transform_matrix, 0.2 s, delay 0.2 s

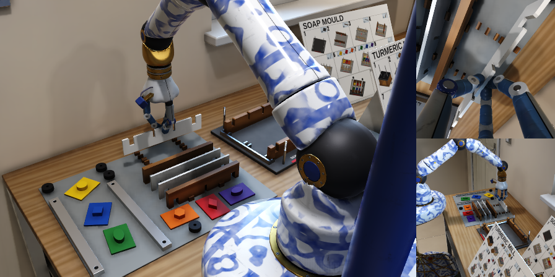R 598 -138 93, 0 0 -100, 98 -19 0, 0, tips 0 -10 146, 3 5 145, -7 5 144. Base. Camera -131 470 662, 57 -62 -54, -73 -68 1
matrix: 0.187 0.982 -0.001 0.598 0.982 -0.187 0.001 -0.138 0.000 -0.002 -1.000 0.093; gripper: 0.000; thumb: 0.000 -0.010 0.146; index: 0.003 0.005 0.145; middle: -0.007 0.005 0.144
base: 0.000 0.000 0.000

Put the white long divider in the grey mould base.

matrix: 0.178 0.984 -0.005 0.569 0.984 -0.178 0.007 -0.188 0.006 -0.006 -1.000 0.141; gripper: 0.034; thumb: 0.000 0.018 0.126; index: -0.026 -0.015 0.114; middle: 0.022 -0.013 0.117
